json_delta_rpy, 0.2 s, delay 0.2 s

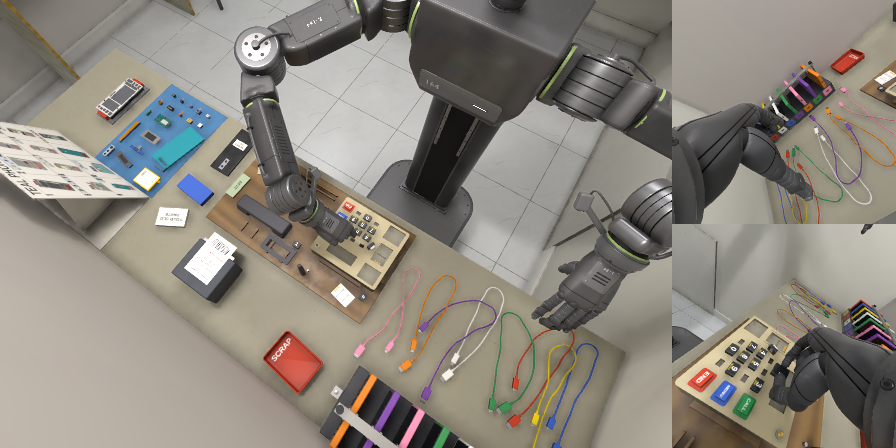R 476 -68 933, -20 -1 -98, -4 100 0, 5, tips 15 26 90, 15 50 92, 5 37 55, -8 35 49, -18 34 44. L 423 332 1130, 0 0 -100, -100 0 0, 81, tips 13 10 103, 18 -89 104, 3 -90 105, -11 -90 102, -24 -88 86. Base. Camera 711 111 1738, -28 -23 -93, -58 81 -3

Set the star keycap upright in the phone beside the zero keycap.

{"right": {"position": {"x": -21.4, "y": 12.9, "z": -5.7}, "rotation": {"roll": -0.1, "pitch": -0.5, "yaw": 19.0}, "grip": 0.00}}
